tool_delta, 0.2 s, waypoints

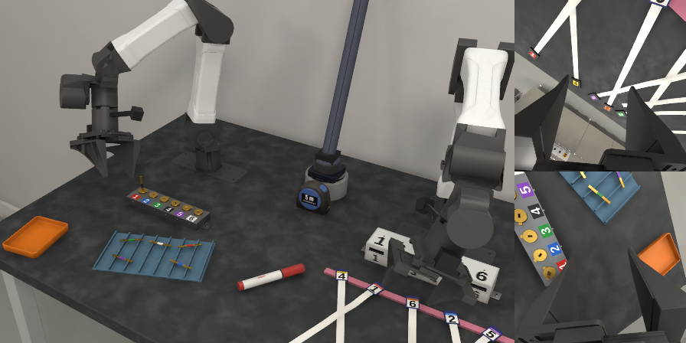R -297 643 1068, 4 82 -57, -63 -43 -65, 66. L 242 638 699, -38 91 -17, 92 34 -22, 75. Camera 749, 0 51 86, 100 0 0

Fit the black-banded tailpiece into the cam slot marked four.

R499488495503497452489
